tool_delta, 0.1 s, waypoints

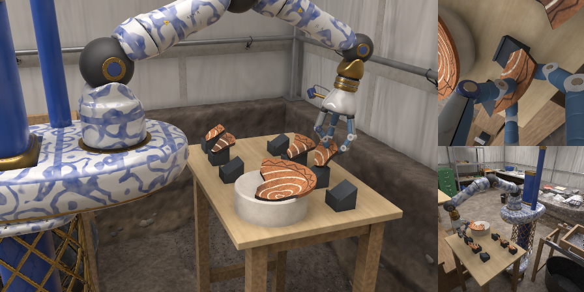R 277 417 1033, -24 97 -9, 94 25 22, 29, tips 0 -1 141, 29 17 147, -29 18 146. Base. Camera 529, 0 37 93, 100 1 0

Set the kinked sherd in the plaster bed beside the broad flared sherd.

R495490477502502505501t500506497i499498500m500498500 B500500500
